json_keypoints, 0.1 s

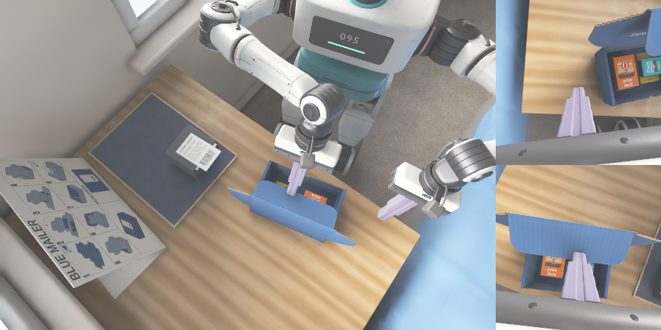R 544 14 202, 34 0 -94, 1 -100 0, 0. L 501 239 162, 24 -17 -95, -3 -98 17, 0. Base. Camera 778 39 932, -31 -19 -93, -42 91 -5
{"right": {"points": [502.5, 13.1, 315.1, 543.5, 23.6, 202.4, 543.8, 3.6, 202.4]}, "left": {"points": [471.5, 259.6, 276.4, 500.3, 229.0, 163.5, 501.0, 248.7, 160.1]}, "base": [0.0, 0.0, 0.000]}

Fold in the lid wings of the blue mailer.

{"right": {"points": [513.9, 12.6, 297.2, 554.7, 23.1, 184.4, 554.9, 2.9, 184.4]}, "left": {"points": [471.9, 259.6, 275.9, 500.7, 228.9, 163.1, 501.3, 248.6, 159.7]}, "base": [0.1, 0.1, 0.000]}
